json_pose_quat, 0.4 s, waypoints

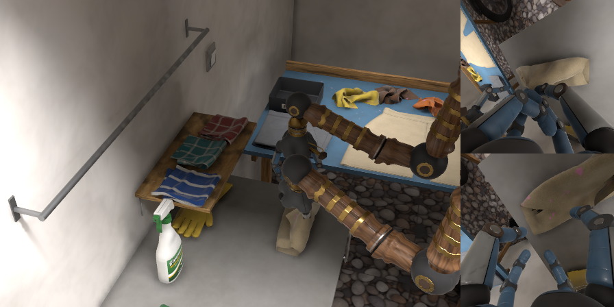R 570 -296 1003, -1 -2 -100, 96 29 -2, 58, tips 0 -42 179, 97 0 179, 0 35 179, -35 0 179. L 500 -111 1045, -1 -51 -86, -42 78 -46, 0, tips 0 6 175, -25 0 113, 0 -13 179, 16 0 150. Base. Camera 279 1205 2206, 27 -76 -59, -95 -32 -1
{"right": {"position": [0.570, -0.296, 1.003], "rotation": [0.003, 0.597, 0.802, -0.012], "gripper": 0.058, "thumb": [0.000, -0.042, 0.179], "index": [0.097, 0.000, 0.179], "middle": [0.000, 0.035, 0.179], "ring": [-0.035, 0.000, 0.179]}, "left": {"position": [0.500, -0.111, 1.045], "rotation": [0.059, 0.205, -0.942, 0.258], "gripper": 0.000, "thumb": [0.000, 0.006, 0.175], "index": [-0.025, 0.000, 0.113], "middle": [0.000, -0.013, 0.179], "ring": [0.016, 0.000, 0.150]}, "base": [0.000, 0.000, 0.000]}

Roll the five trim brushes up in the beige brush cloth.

{"right": {"position": [0.548, -0.295, 1.013], "rotation": [-0.016, 0.610, 0.793, 0.003], "gripper": 0.057, "ring": [-0.034, 0.000, 0.179]}, "left": {"position": [0.499, -0.111, 1.045], "thumb": [0.000, 0.002, 0.174], "index": [-0.026, 0.000, 0.113], "middle": [0.000, -0.004, 0.174], "ring": [0.018, 0.000, 0.147]}}
